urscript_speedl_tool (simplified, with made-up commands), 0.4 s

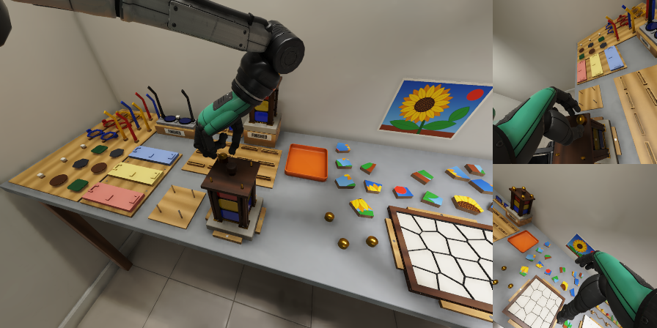R 410 42 187, 0 100 1, 16 -1 99, 96, tips 15 -12 123, 21 106 124, 4 106 125, -13 107 122, -28 104 102. L -59 267 333, 0 100 0, 99 0 10, 25, tips 15 -27 124, 24 -67 125, 6 -67 125, -10 -41 65, -21 -39 59. Base. Head 9 33. Camera 460, -2 68 73, 100 3 0

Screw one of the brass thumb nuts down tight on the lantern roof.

right: speedl(in_tool([0.000, 0.000, 0.000, 0.00, 0.00, 0.00]), a=5)
right: rq_move(0)
right: set_thumb([0.000, 0.000, 0.000])
right: set_index([0.000, 0.000, 0.000])
right: set_middle([0.000, 0.000, 0.000])
right: set_ring([0.000, 0.000, 0.000])
right: set_little([0.000, 0.000, 0.000])
left: speedl(in_tool([-0.001, -0.002, 0.025, 0.00, 0.00, -0.50]), a=5)
left: rq_move(191)
left: set_thumb([0.000, 0.000, 0.000])
left: set_index([0.000, 0.000, 0.000])
left: set_middle([0.000, 0.000, 0.000])
left: set_ring([0.000, 0.000, 0.000])
left: set_little([0.000, 0.000, 0.000])
set_base([0.000, 0.000, 0.000])
set_head([0.00, 0.00])
